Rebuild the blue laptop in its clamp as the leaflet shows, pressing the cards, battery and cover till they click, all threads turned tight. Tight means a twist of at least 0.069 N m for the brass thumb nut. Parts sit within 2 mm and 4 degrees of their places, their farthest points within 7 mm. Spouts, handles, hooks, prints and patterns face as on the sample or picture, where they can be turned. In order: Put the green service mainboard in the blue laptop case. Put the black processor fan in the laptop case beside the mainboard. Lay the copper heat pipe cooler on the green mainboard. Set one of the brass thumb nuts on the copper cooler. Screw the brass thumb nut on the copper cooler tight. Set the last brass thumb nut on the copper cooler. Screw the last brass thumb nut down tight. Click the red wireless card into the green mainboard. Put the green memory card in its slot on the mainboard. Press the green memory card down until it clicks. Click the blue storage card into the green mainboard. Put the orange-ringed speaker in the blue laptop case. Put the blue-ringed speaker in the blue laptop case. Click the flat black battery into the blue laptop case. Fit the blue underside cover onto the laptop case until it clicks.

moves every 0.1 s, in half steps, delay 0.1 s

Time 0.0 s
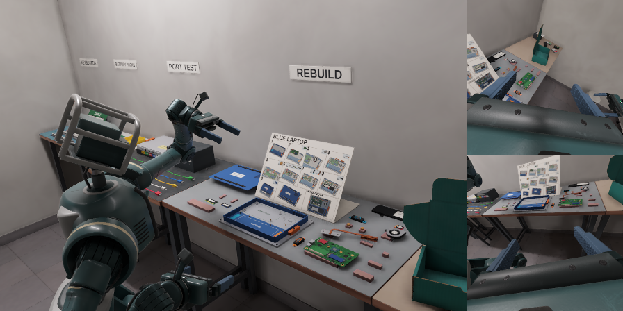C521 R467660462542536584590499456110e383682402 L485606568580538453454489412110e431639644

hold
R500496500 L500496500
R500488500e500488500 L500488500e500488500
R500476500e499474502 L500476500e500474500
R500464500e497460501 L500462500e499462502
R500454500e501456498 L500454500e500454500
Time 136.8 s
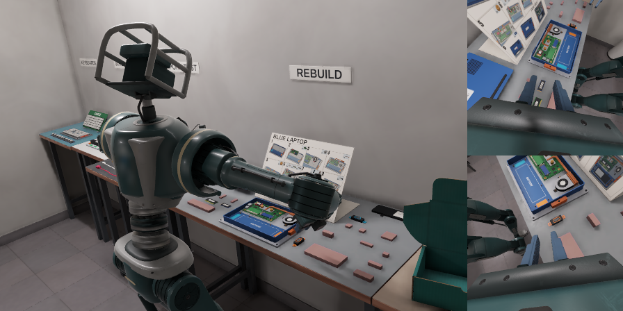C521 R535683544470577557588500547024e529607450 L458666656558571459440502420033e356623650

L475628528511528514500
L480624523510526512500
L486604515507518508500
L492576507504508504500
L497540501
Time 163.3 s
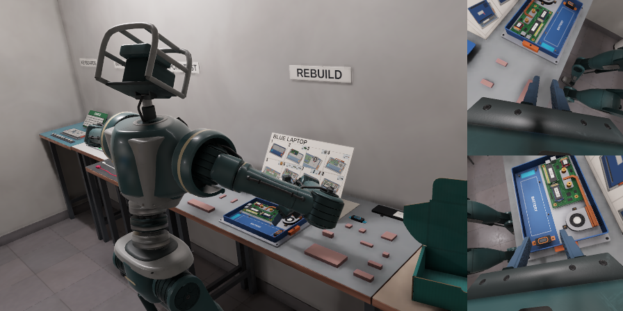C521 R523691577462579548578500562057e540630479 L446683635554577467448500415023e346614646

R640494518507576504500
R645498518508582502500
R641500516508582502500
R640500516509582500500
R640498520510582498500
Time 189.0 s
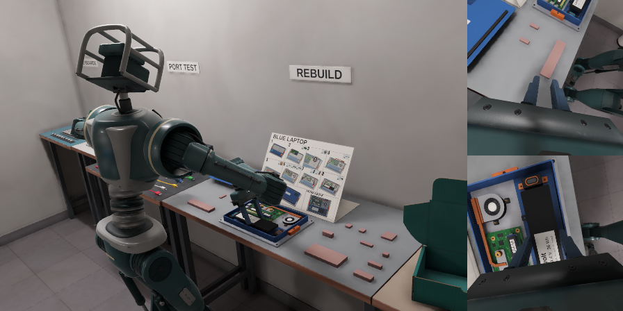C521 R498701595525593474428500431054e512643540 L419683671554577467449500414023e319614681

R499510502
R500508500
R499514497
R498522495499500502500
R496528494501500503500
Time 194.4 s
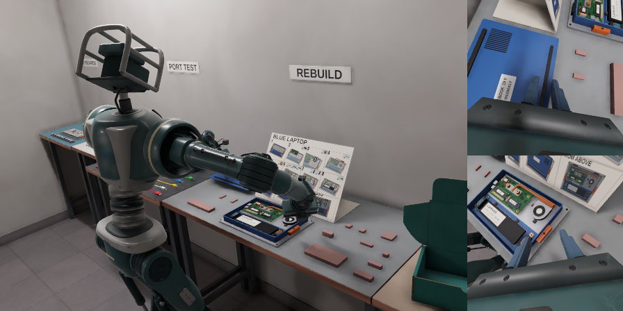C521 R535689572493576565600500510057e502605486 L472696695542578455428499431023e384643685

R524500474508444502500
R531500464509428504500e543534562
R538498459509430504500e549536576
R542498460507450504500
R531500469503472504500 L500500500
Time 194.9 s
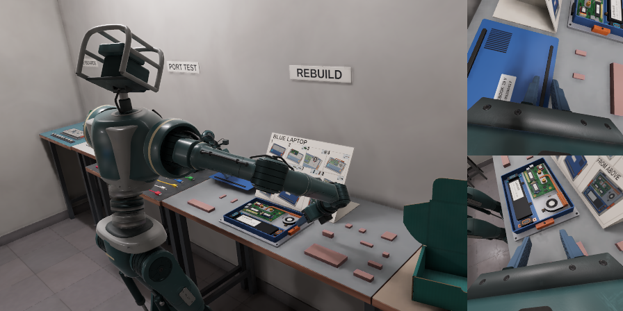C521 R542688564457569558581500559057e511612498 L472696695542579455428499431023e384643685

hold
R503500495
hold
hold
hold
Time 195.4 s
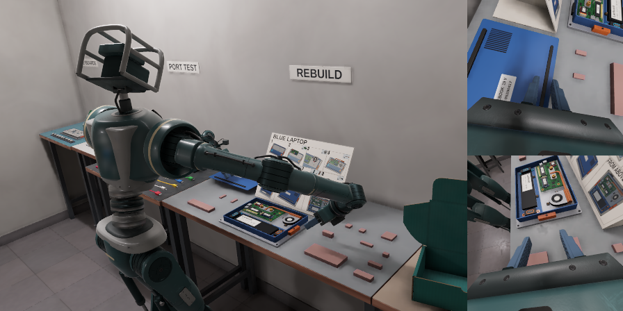C521 R546688560449567554573500569057e514615504 L472696695542578455428499431023e384643685

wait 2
L496510498
L493522496
L495524497502500501500
L498518499
L500514500
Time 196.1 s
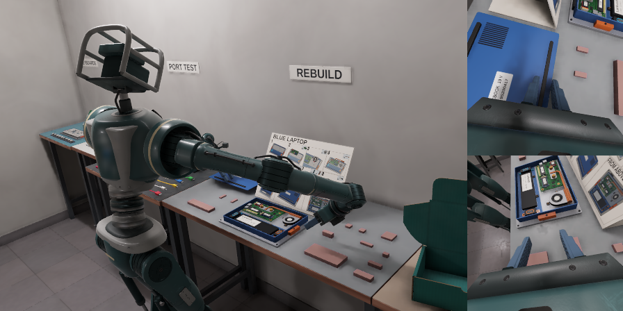C521 R546688560449568554573500568057e514615503 L471699695542579455428499431023e383645684

L499512502
L500506500
hold
hold
L500504500499500502477
hold
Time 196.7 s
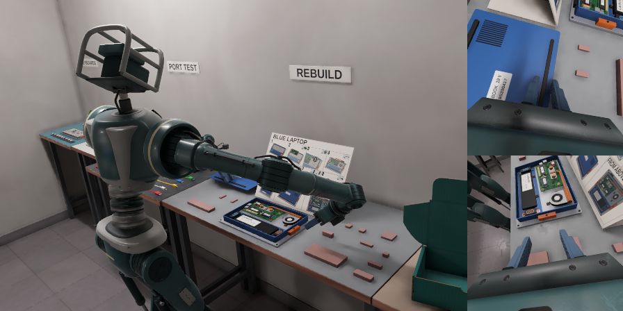C521 R546688560449568554573500568057e514615503 L471701695542579455428499431023e384645684

hold
hold
hold
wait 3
L498484499
L493460496
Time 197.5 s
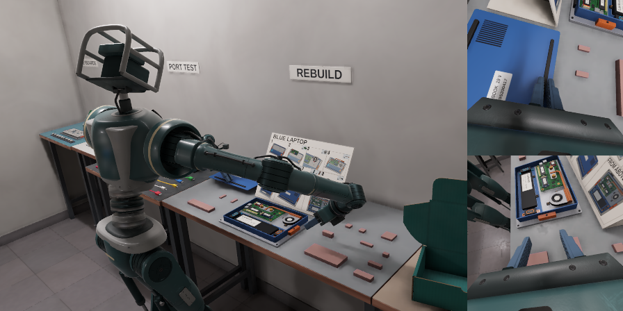C521 R546688560449568554573500568057e514615503 L471701695542579455428499431007e384645684

R500500500 L478438480
L458436459
L438458440
L427482430
L423498426
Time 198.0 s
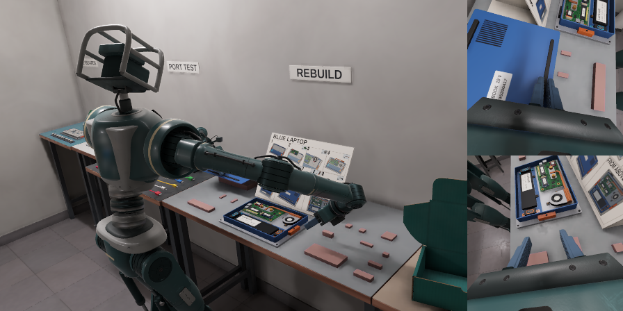C521 R546688560449568554573500568057e514615504 L463689688541579456428499431007e370643687

L424500424
L425500421
L435500419
L465500413
L498500405
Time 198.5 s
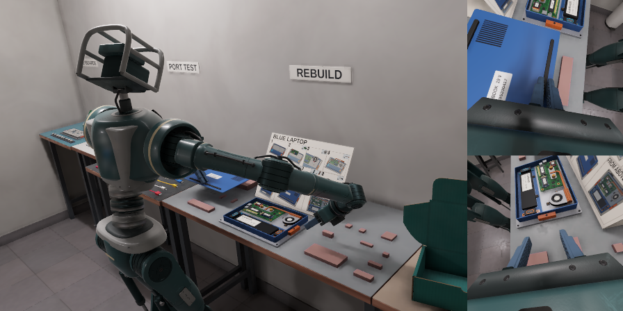C521 R546688560449568554573500568057e514615504 L444688667542579456428499431007e346642685

L534500405
L555500411
L566500417
L566500417
L566500417
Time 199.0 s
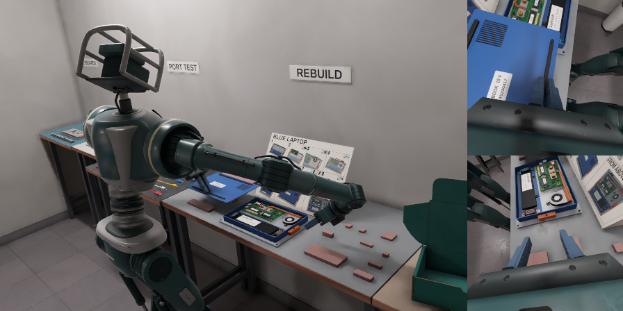C521 R546688560449568554573500568057e514615504 L452689643541579455428498431007e356650681

L564500416
L564498416
L564498416
L564498416
L564500416
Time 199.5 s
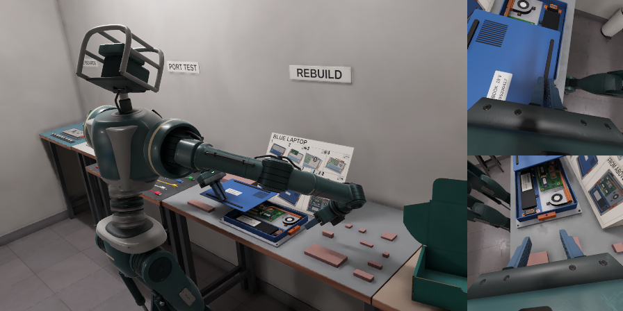C521 R546688560449568554573500568057e514615504 L469689621541579455428498431007e379659673

L564500416e578516442
L563500417e575512439
L563504417
L561512423502500496500
L543526445
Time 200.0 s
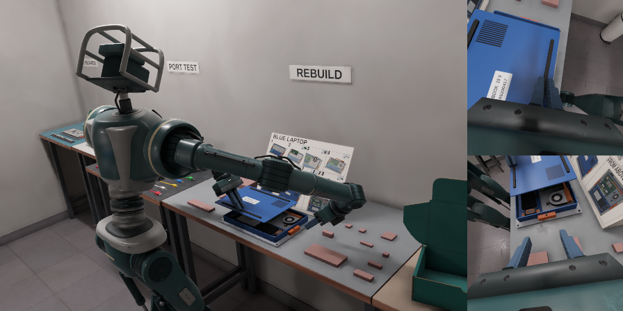C521 R546688560449568554573500568057e514615504 L487690598541579455428498431007e400662658

L520534472
L506526492
hold
hold
hold
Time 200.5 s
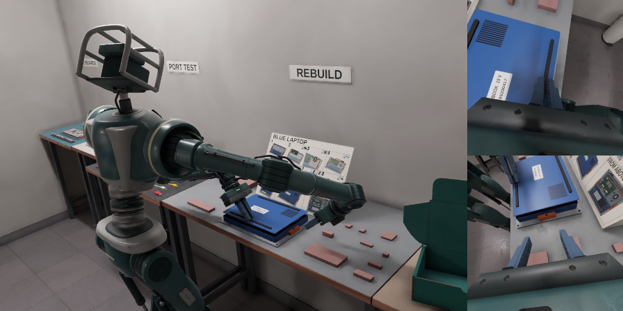C521 R546688560449568554573500568057e514615504 L493695590542579455428500431007e405663651

hold
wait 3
L499508502
L496516503
L496518503
L499512502
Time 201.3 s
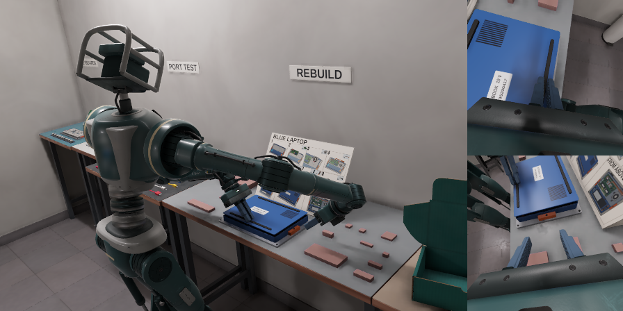C521 R546688560449568554573500568057e514615504 L492697590542579455428500431007e404663651

L500508500
L500506500
hold
L500506500498502499500
hold
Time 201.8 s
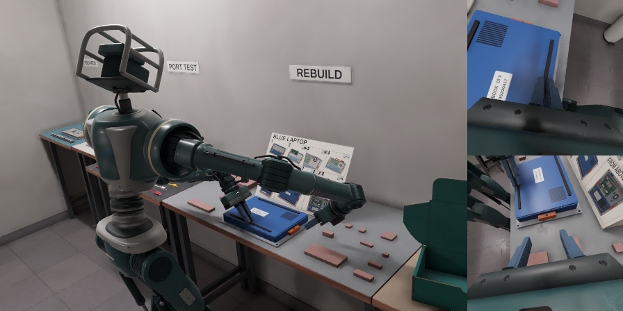C521 R546688560449568554573500568057e514615504 L492699591542579456428500431007e404663651

hold
L500500500500500500500
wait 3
L500500500500500500510
L500500500500500500506
hold
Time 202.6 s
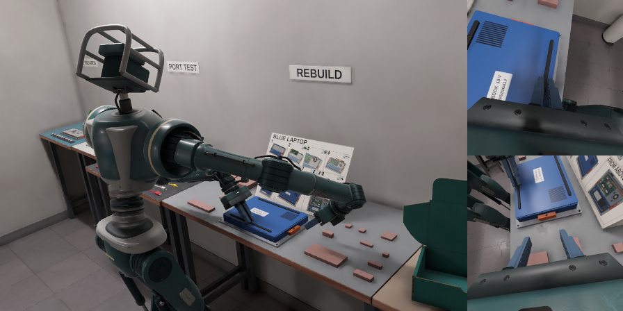C521 R546688560449568554573500568057e514615504 L492699591542579455427500431008e404664651

hold
hold
L500494500
L501488503
L518486518
L538490537
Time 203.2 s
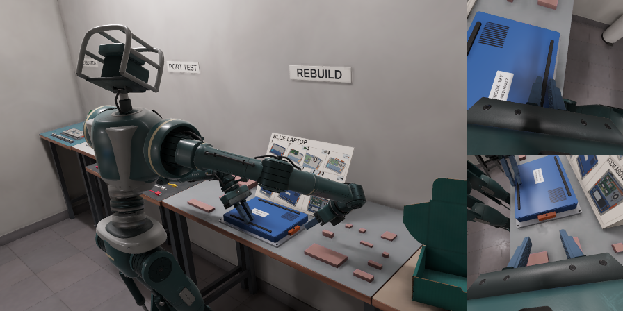C521 R546688560449568554573500568057e514615504 L492697591542579455427500431013e404663651

L550496547
L550502547
L546506543
L539508537
L524512523
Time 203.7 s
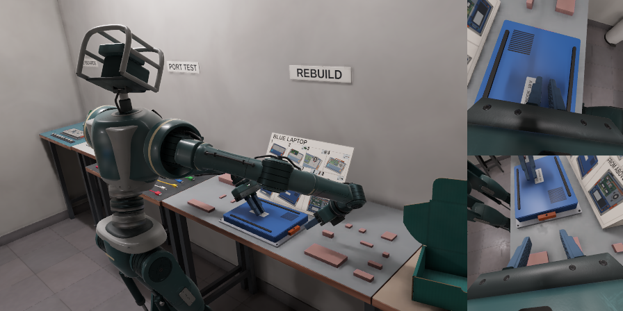C521 R546688560449568554573500568057e514615504 L504697602542579455427500431013e411658653

L508516511
L496524503503500504500
L494532504505500507500
L491544505507500508500
L488554505506500510500
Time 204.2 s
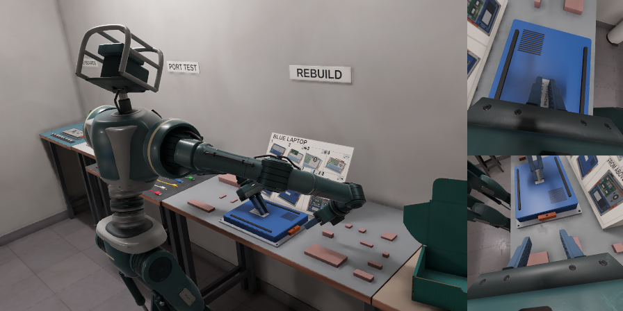C521 R546688560449568554573500568057e514615504 L507699605542579455427500432013e413656652

L488558507
L488554505
L492532503504500506500
L498504499499500502500
L499480497498500499500
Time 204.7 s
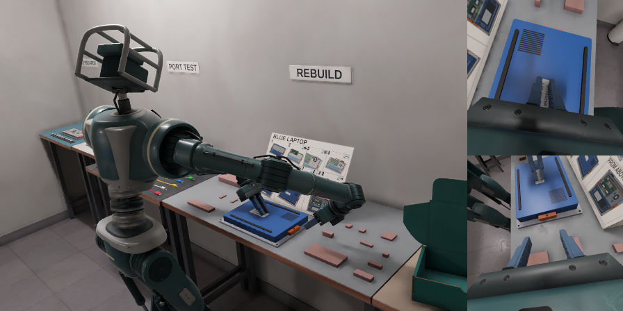C521 R546688560450568554573500568057e514615504 L507699605542579456427500432013e413656652

L499458497e502496505
L499460497e504494502
L500484500
hold
L500500500
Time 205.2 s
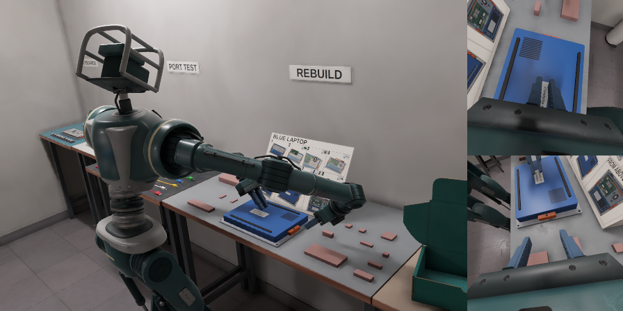C521 R546688560449568554573500568057e514615503 L507693604542579455427500431013e413656653

L498498499500500500540
L494484504500500500540
L488466512500500500540
L464458531500500500540
L436464553500500500538
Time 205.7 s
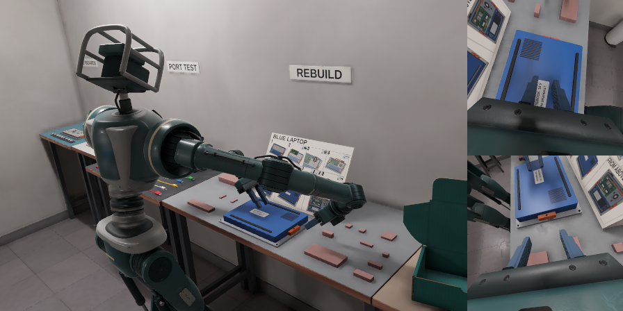C521 R546688560449568554573500568057e514615504 L506689606542579455427500431032e412655655

L418474566
L414478569
L414482569
L415482567
L427486558e425496534
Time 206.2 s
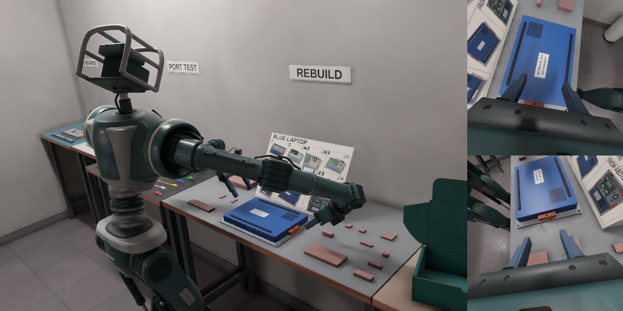C521 R546688560449567554573500568057e514615504 L486682622543579455427501431070e394655671

L447490543
L471496523
L489498508
hold
hold
